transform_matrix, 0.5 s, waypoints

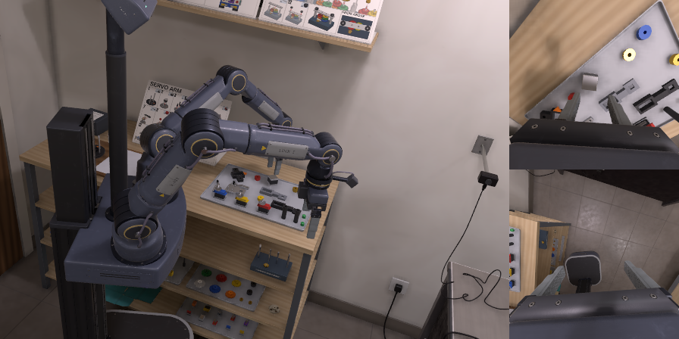R 528 -189 359, 0 0 -100, 0 -100 0, 110. L 499 504 92, 0 0 -100, 43 -90 0, 50. Base. Camera 272 -1218 1136, 7 85 -52, 99 -1 13
right matrix: 1.000 -0.001 0.000 0.528 -0.001 -1.000 -0.001 -0.189 0.000 0.001 -1.000 0.359; gripper: 0.110
left matrix: 0.904 0.428 -0.002 0.499 0.428 -0.904 -0.001 0.504 -0.002 0.000 -1.000 0.092; gripper: 0.050
base: 0.000 0.000 0.000

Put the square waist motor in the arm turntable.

right matrix: 1.000 -0.001 -0.002 0.528 -0.001 -1.000 -0.001 -0.189 -0.002 0.001 -1.000 0.359
left matrix: 0.890 0.455 0.000 0.506 0.455 -0.890 0.001 0.522 0.001 -0.001 -1.000 0.062
base: 0.000 0.000 -0.001
